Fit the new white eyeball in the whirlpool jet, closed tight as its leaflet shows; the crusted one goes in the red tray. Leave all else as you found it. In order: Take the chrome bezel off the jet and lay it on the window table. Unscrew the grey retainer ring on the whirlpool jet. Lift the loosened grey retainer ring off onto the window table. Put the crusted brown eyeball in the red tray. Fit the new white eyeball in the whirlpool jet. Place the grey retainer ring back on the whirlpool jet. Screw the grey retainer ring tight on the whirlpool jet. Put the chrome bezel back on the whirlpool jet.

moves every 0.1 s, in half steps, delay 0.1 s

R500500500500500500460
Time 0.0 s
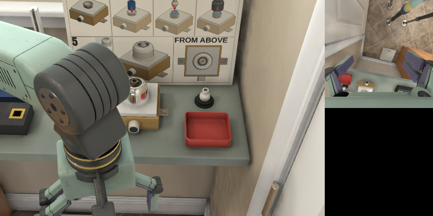C546 R483627315500600500403500477120e414595366

R502502514500502500460
R503504535500502500460e480506502
R504506562500504500461e459498500
R504510586500508500500e456508503
R508510599500508500500e456504500
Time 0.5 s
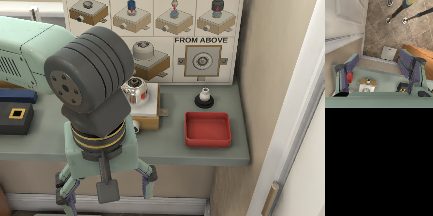C546 R484628325500600500402500480094e410595366

R508512608500508500500e462502497
R506510606501508499500e473516503
R508512608501508499500e477504499
R508514611503508500500e482492495
R506510609503508500500e494502500
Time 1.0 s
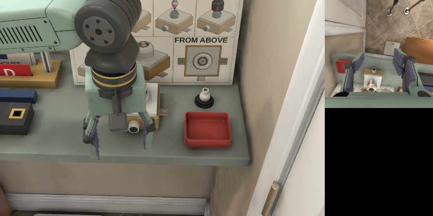C546 R486632357500600499401500489076e400597366

R508510608501508499500e505516506
R509512606501510499500
R508512608503510500500e515508505
R508512605503508500500e520488498
R509512604503508500500e526488498
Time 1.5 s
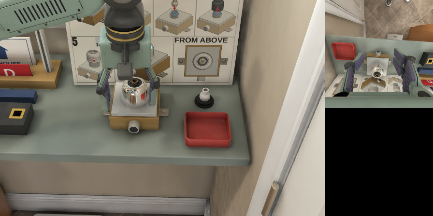C546 R488635384500600499400500497076e403600367

R508510602503508500500
R507508584501506499500
R506506560501504499500
R504504534
R502502511504502499500
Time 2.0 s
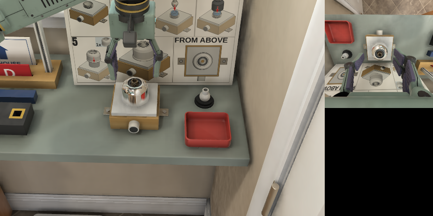C546 R489637406500600498400500502076e411600368

hold
R501498499
hold
hold
hold
R501500499
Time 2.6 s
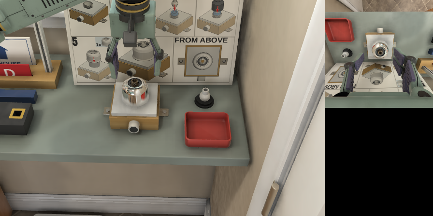C546 R489637407500600500400500503076e411600368

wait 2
R500502500
R496520504
R491540505
R493554504
R499558501
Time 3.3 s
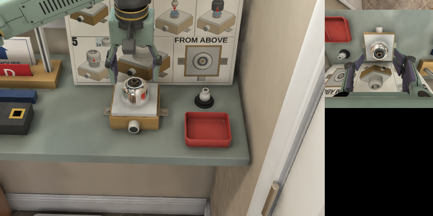C546 R488645408500600500400500503076e409604369

R500552500
R500542500
R500522500
hold
hold
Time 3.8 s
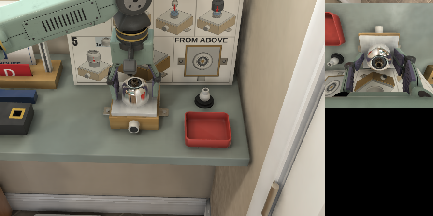C546 R488654408500600500400500503076e407608370

R500500500
hold
hold
hold
R499500501
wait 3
R500500500500500500460
R500500500500500500460
R500500500500500500460
R500500500500500500460
R500500500500500500460
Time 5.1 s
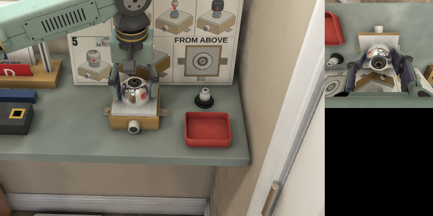C546 R488654408500600500400500503061e407608370

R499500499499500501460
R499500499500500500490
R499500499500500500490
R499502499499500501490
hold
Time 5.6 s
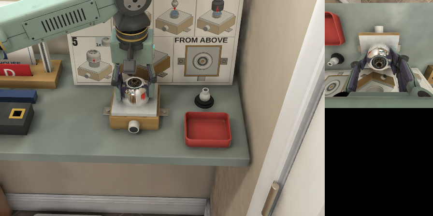C546 R488654408500600500400500503056e407608370

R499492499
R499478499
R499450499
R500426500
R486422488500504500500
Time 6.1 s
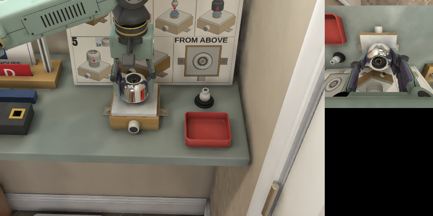C546 R488646408500600500400500503057e409604369

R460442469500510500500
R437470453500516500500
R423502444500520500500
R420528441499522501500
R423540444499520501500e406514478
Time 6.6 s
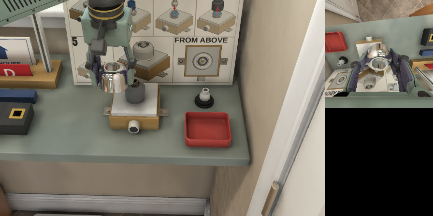C546 R476637398501600501401500514057e394600366

R442558456497516500500e423504476
R468578475
R489586491
R497588497499502501500
R500572500
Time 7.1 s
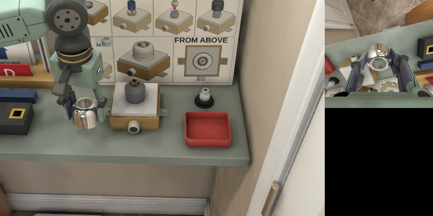C546 R463654389500600500403500525056e377606363

R500552500
R500530500
R500512500
hold
hold
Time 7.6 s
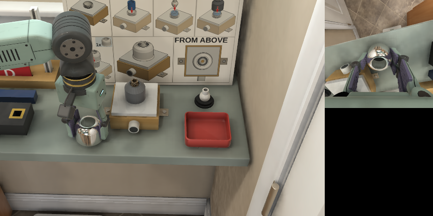C546 R463666389500600501403500526056e377611364

hold
R500500500500500500500
hold
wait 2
R500500500500500500515
hold
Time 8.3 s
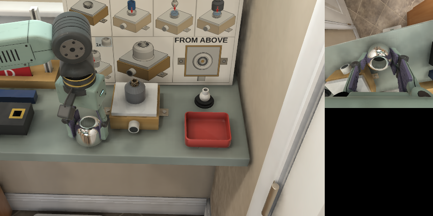C546 R463666389500600501403500526056e377611363

hold
hold
hold
hold
R500494500
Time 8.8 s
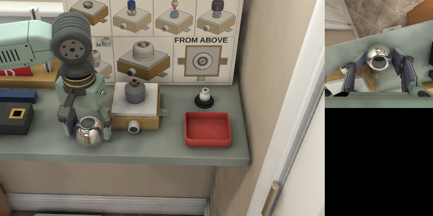C546 R463666389500600501403500526072e377611363

R500478500
R500456500497500500500
R500432500
R504416504500502500500
R518414513500506500500
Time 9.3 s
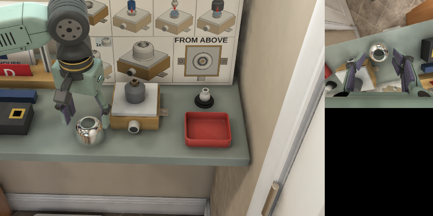C546 R463652389500600500404500526072e378605363

R535424525500514500500
R557448543500524500500
R572468553501528501500
R579478558501532501500
R573492555501530501500
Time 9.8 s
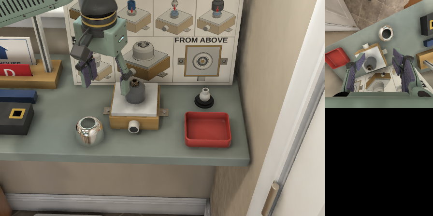C546 R479638401500600499412500547072e399600367

R557522543501524499500
R540548531501518499500
R518566516
R507566504
R500550500
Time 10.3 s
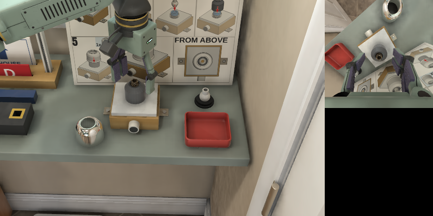C546 R488648408500600499419500558072e409605369

R500532500
R500514500
hold
hold
R500500500500500500460
R500500500500500500460
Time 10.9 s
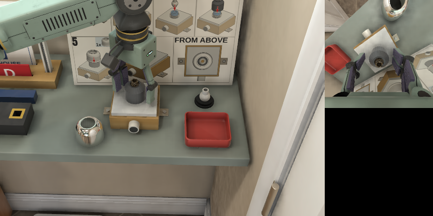C546 R488654408500600500419500558072e408608370

R500500500500500500460
R500500500500500500460
R500500500500500500460
R500500500500500500460
R500500500500500500490
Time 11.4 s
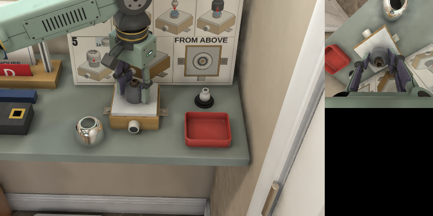C546 R488654408500600500419500558045e408608370

R500500500500500500490
R500502500500500500490
hold
R500500500500490500500
R500500500500464500500
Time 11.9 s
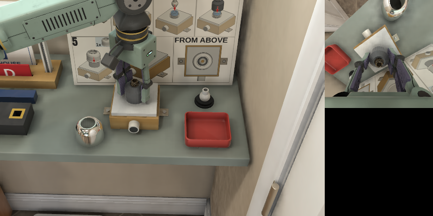C546 R488653408500600500419500558044e408608370

R500500500500434500500
R500500500500410500500
R500500500500398500500
R500500500500392500500
R500500500500394500500
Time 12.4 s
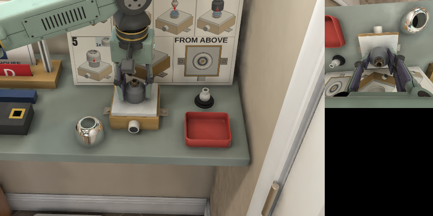C546 R488653408500600500401500487044e407605369

R500500500500396500500
R500500500500396500500
R499500499500394500500
R499500499500392500500
R499500499499396501500
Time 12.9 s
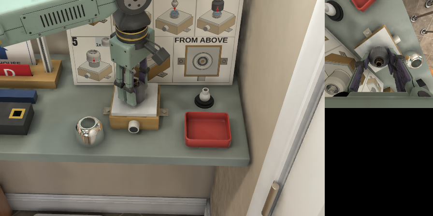C546 R488653408500600500458500409044e407601368

R499500499500394500500
R499500499500394500500
R499500499499392501500
R501500499500394500500
R501500499500394500500e503492497
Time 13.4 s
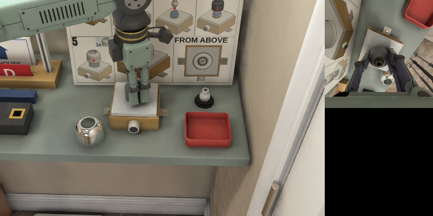C546 R488653408500600500546500411044e408598367

R501500499500394500500e501502501
R500500500500394500500
R500500500499394499500e500500500
R501500499500394500500e499508501
R501500499500396500500
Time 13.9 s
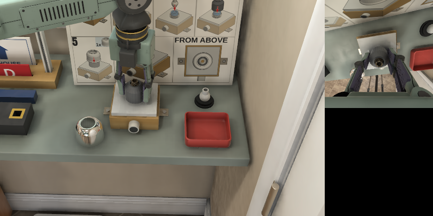C546 R488653408500600500600500502044e408597367

R501500499500394500500
R500500500500394500500e499504501
R500500500500392500500
R500500500500396500500
R500500500500402500500
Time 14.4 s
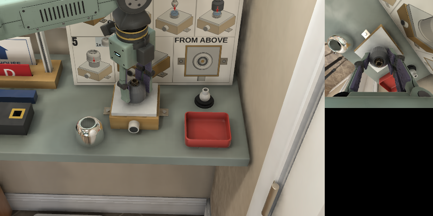C546 R488653408500600500560500580044e408596366

R500500500500418500500
R500500500500440500500
R500500500500468500500
hold
hold
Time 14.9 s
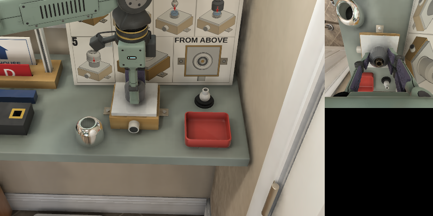C546 R488653408500600500498500600044e409592365

R500502500500500500514
R500502500500500500511
hold
hold
R500498500500502500500
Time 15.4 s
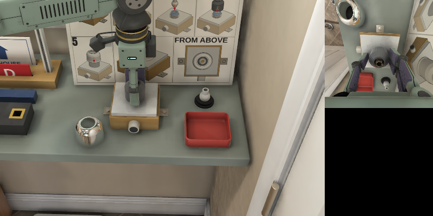C546 R488653408500600500498500600056e409593365

R500498500500522500500
R500500500500550500500
R500502500500578500500
R500500500500596500500
R500500500500604500500
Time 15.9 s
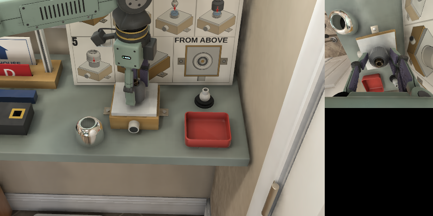C546 R488653408500600500532500595055e408594366

R500500500500606500500
R500502500500608500500
R500500500500606500500
R500500500500606500500
R500500500500606500500
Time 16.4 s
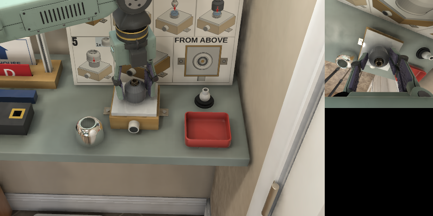C546 R488653408500600500599500514055e407600368

R500500500500606500500
R500500500500606500500
R500500500500608500500
R500500500500606500500
R501502501500604500500
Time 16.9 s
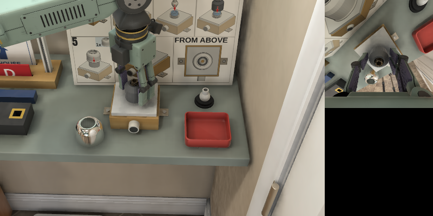C546 R488653408500600500564500424055e407604369

R500500500500608500500
R500500500500606500500
R500500500500606500500
R500500500500606500500
R500500500500608500500
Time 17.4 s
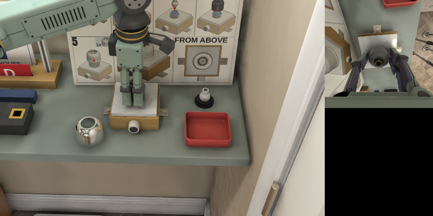C546 R488653408500600500480500402055e407607370

R500500500500606500500
R500500500500606500500
R501500499500606500500
R501500499500606500500
R500500500500606500500
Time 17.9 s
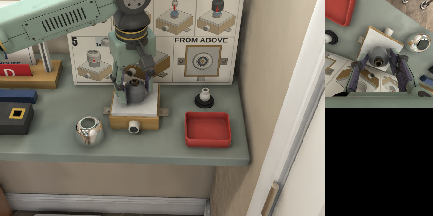C546 R488653408500600500403500476055e408610370

R500500500500604500500e503494500
R500500500500592500500
R500500500500574500500
R499502501500544500500
hold
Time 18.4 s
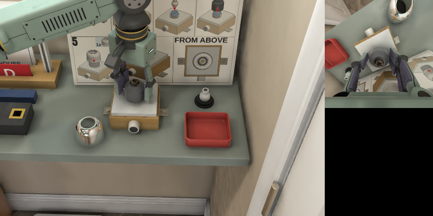C546 R488653408500600500417500555055e408610370

R500500500
R501500499500500500500
R500500500500500500460
R500500500500500500460
R500500500500500500460
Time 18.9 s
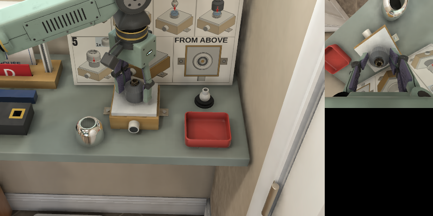C546 R488653408500600500419500558051e408610370

R500500500500500500460
R500500500500500500490
R500500500500500500490
R500500500500500500490
hold
